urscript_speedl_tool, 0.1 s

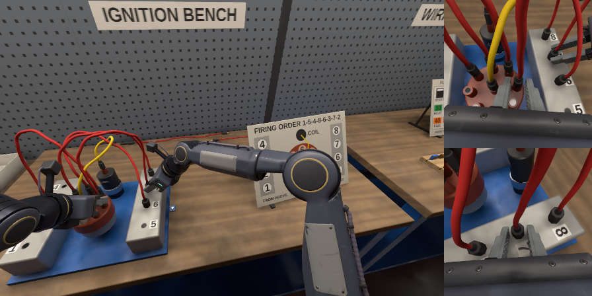R -246 478 426, -70 71 9, 14 1 99, 28. L -344 420 318, 1 70 71, 100 0 -1, 23. Base. Camera 1434, 0 60 80, 100 0 0

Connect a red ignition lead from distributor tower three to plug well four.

speedl(in_tool([0.015, 0.006, -0.091, 0.00, 0.00, 0.00]), a=5) # right
rq_move(190) # right
speedl(in_tool([0.013, 0.001, -0.089, 0.00, 0.00, 0.00]), a=5) # left
rq_move(202) # left
set_base([0.000, 0.000, 0.00])
